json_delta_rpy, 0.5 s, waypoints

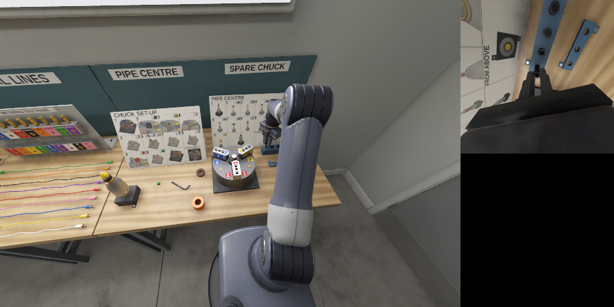R 587 -109 86, 0 0 -100, -83 -55 0, 14. Base. Head -5 50. Camera 19 146 699, 64 -6 -77, -9 -100 0

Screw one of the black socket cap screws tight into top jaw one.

{"arm": {"position": {"x": -28.4, "y": 23.3, "z": 60.3}, "rotation": {"roll": 0.3, "pitch": -0.3, "yaw": 46.0}, "grip": 0.00}, "base": {"forward": 0.1, "left": 0.0, "turn_left": 0.0}}
